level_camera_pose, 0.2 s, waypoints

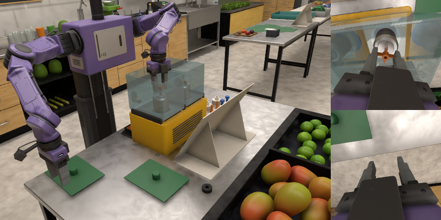R -370 573 681, 0 100 0, 77 -1 -63, 54. L -43 437 1096, 0 100 0, -83 0 -55, 39. Base. Camera 718, -2 45 89, 100 4 0
R407643420500600500577499437054 L489609524500600500417500445039 B500500500

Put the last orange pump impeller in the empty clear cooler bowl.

L489610524500600500417500445000
